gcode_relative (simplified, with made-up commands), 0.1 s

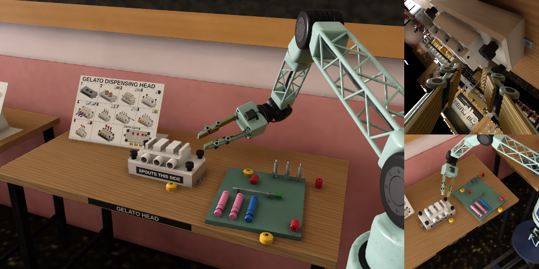R 678 -593 142, 66 70 -26, -69 44 -57, 38. Base. Camera 206 712 765, 32 -86 -40, -93 -36 2

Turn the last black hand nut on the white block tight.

G91 G1 X1.0 Y0.5 Z3.6 A-6.4 B-2.7 C3.6 S38.3
